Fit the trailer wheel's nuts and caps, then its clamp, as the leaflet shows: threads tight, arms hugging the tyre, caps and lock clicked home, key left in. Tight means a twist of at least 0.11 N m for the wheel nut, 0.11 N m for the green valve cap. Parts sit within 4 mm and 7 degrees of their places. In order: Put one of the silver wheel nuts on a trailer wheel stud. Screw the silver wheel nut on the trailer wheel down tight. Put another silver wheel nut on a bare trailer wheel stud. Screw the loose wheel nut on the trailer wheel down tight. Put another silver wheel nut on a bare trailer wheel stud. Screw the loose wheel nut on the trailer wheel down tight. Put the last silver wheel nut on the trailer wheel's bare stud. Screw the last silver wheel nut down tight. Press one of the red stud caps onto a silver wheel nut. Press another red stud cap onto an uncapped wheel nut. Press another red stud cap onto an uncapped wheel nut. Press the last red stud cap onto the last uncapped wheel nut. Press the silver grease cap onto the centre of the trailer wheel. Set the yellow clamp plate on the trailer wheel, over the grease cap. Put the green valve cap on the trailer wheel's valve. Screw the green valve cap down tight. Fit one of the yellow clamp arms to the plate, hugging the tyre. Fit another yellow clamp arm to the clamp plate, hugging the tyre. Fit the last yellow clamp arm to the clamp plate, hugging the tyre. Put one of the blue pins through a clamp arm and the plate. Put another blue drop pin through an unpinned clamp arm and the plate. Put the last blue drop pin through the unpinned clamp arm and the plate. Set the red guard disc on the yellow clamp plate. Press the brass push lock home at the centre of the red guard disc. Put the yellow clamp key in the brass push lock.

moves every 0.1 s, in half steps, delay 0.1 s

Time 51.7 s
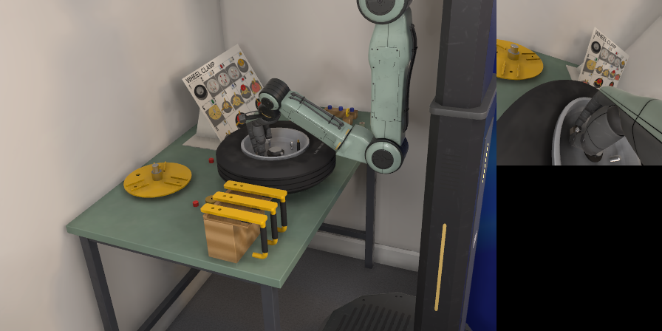C528 R492697644500600500468500595006t520539649i521575651m508554584r486551574e578673584

Rt496497499i502503499
Rt490500499i509499499
Rt485505500i513495500
Rt487508500i512493500
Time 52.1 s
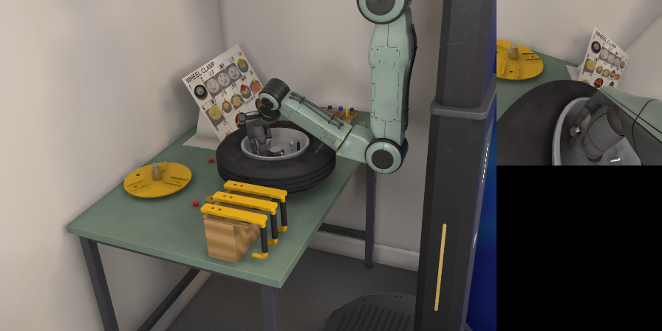C528 R492697644500600500468500595008t510538649i530576650m508554584r486551574e578673584

Rt494509500i505493500
Rt503510499i498491498
Rt509511499i495489498
Rt510506499i495492498
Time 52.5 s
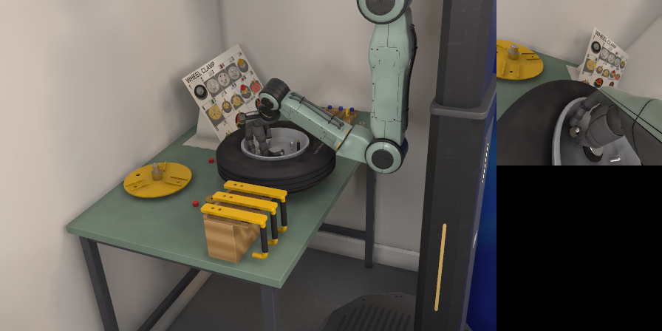C528 R492697644500600500468500595000t506547649i534568649m508554584r486551574e578673584

Rt510506499
Rt510506499i496494497
Rt510506499i496494497
Rt511507498i495493497
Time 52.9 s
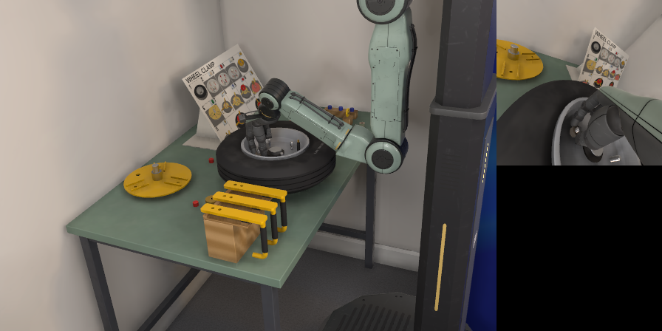C528 R492696644500600500468500595000t509545649i531570650m508554584r486551574e578673584

Rt512508497i495492497
Rt512509497i495492497
Rt511510496i495491496
Rt510512496
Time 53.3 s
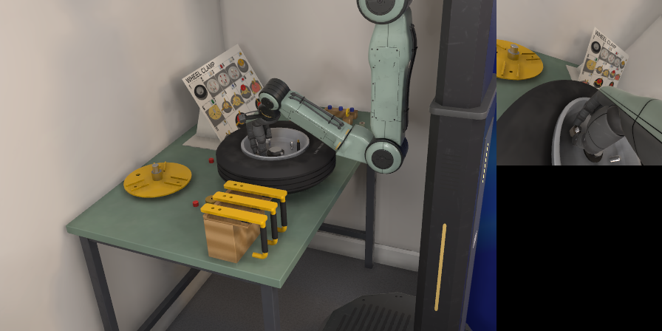C528 R492697644500600500468500595004t516541649i523573650m508554584r486551574e578673584

Rt505500500i498501500
Rt503498500i500503500
Rt502496500i500504500
Rt499497500i501503500
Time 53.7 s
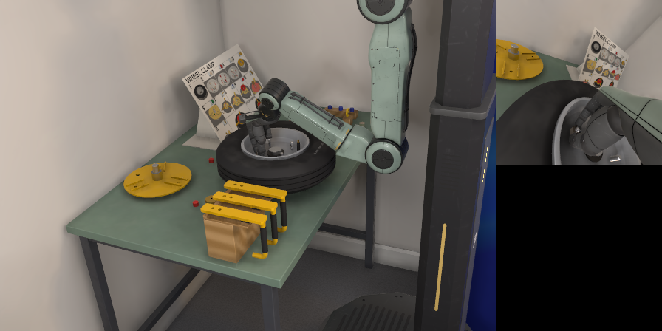C528 R492697644500600500468500595007t521539649i521576650m508554584r486551574e578673584

Rt492499500i506501500
Rt486503500i511497500
Rt485507500i513493500
Rt491508499i508492499
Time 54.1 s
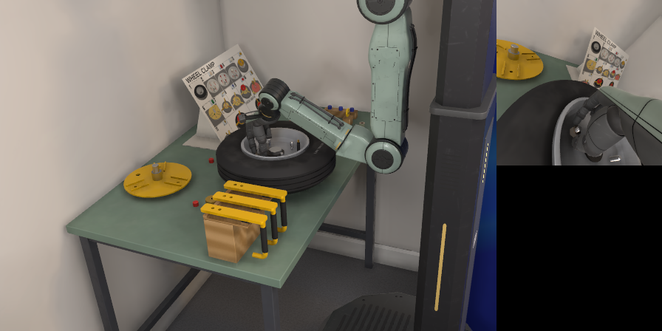C528 R492697644500600500468500595007t510538649i530576650m508554584r486551574e578673584

Rt500509499i501492499
Rt507511499i495490498
Rt510511499i495489498
Rt510506500i496493498
